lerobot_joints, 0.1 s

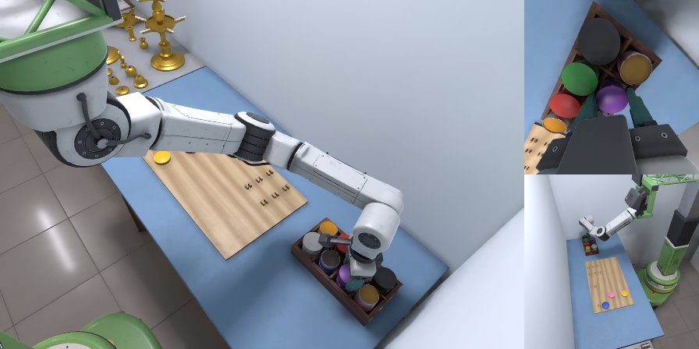R joints -4 54 86 76 -54 -85 -28, 702 -336 87, 0 0 -100, -69 -72 0, 55. Torso joints 554. Base. Camera 279 -462 935, 42 47 -78, 77 -64 3
{"j1.pos": -4.3, "j2.pos": 53.9, "j3.pos": 85.5, "j4.pos": 76.1, "j5.pos": -54.1, "j6.pos": -85.4, "j7.pos": -28.3, "grip.pos": 58, "t1.pos": 554.4, "forward.pos": 0.0, "left.pos": 0.0, "turn_left.pos": 0.0}

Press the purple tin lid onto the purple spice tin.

{"j1.pos": -3.9, "j2.pos": 53.0, "j3.pos": 85.7, "j4.pos": 74.4, "j5.pos": -53.3, "j6.pos": -84.0, "j7.pos": -27.5, "grip.pos": 48, "t1.pos": 554.3, "forward.pos": 0.0, "left.pos": 0.0, "turn_left.pos": 0.0}
